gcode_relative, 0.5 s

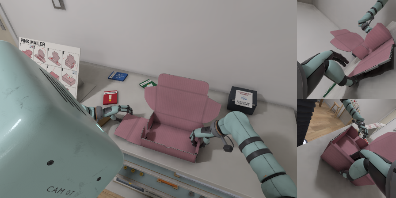R 534 -170 26, 0 2 -100, 6 100 2, 8, tips 14 29 103, 19 49 105, 5 50 105. L 563 175 32, 41 -57 -71, -42 57 -71, 47, tips 13 -10 104, 17 -69 105, 4 -69 105. Base. Camera 41 -171 691, 68 30 -67, 38 -92 -3

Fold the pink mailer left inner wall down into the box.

T1 G91 G1 X0.2 Y3.7 Z-3.3 A-2.1 B0.2 C-3.5 S19.5
T1 M100 (thumb) -0.5 -7.9 0.4
T1 M100 (index) 0.1 7.3 0.1
T1 M100 (middle) 0.0 6.2 0.1
T2 G91 G1 X0.3 Y-0.3 Z0.2 A0.0 B0.0 C0.0 S46.3
T2 M100 (thumb) -1.4 -0.6 0.9
